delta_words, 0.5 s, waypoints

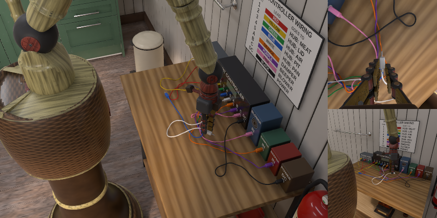R 138 990 871, 1 100 -1, -57 -1 -82, 12. Base. Camera 1088, -2 71 70, 100 3 0

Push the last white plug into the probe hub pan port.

R left 19 down 1 away 202 ccw 30 tipleft 1 close 12 B500500500
